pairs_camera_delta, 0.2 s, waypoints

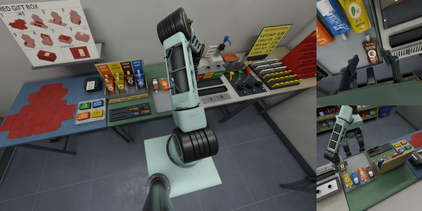R 244 -150 842, 3 67 74, 99 -14 8, 80. Base. Camera 758, 0 -50 -87

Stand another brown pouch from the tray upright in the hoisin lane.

position x=+1 y=+6 z=+3 rotation rx=-0.5 ry=+0.0 rz=+0.0 grip=-4 | base forward=+0 left=+0 turn_left=+0.0
